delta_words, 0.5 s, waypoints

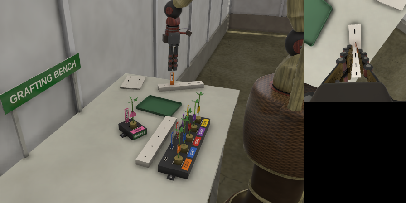R 92 542 1370, 0 100 -1, -17 1 98, 14. Base. Camera 669, -1 48 88, 100 1 0

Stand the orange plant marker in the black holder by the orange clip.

R down 32 away 6 tipnear 4 cw 1 tipright 1
